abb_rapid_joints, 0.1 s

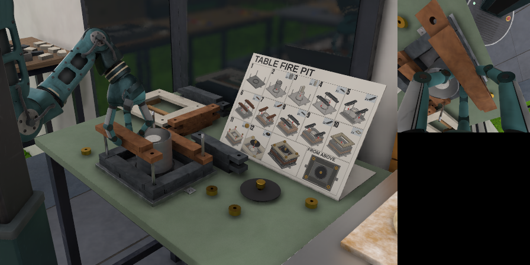R joints 24 -6 124 -40 -103 -118, 294 -172 136, 0 0 -100, 20 98 0, 40, tips 0 -25 150, 30 17 153, -22 12 150. Torso joints 833. Base. Camera -635 -449 603, 89 10 -44, 10 -99 -2
MoveAbsJ [24.3,-5.7,123.8,-40.1,-103.3,-117.6], vmax, fine, tool0;
g_MoveTo 40.2;
Set_thumb [0.0,-25.4,150.3];
Set_index [30.2,17.5,153.1];
Set_middle [-21.6,12.5,150.1];
Set_torso [833.0];
Set_base [0.0,0.0,0.0];

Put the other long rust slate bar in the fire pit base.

MoveAbsJ [24.3,-5.9,123.0,-39.9,-102.6,-117.0], vmax, fine, tool0;
g_MoveTo 25.3;
Set_thumb [0.0,-19.7,147.9];
Set_index [11.7,6.6,145.7];
Set_middle [-12.0,7.1,145.4];
